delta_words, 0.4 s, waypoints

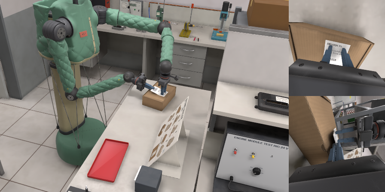R 108 1082 1762, 87 18 -46, 15 -98 -8, 0. L 186 1086 1723, 0 100 0, -47 0 -88, 30. Base. Camera 1180, 2 55 84, 100 -4 0

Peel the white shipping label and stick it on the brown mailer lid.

R left 1 up 7 away 1 open 13 L left 1 down 6 away 1 open 1 B500500500
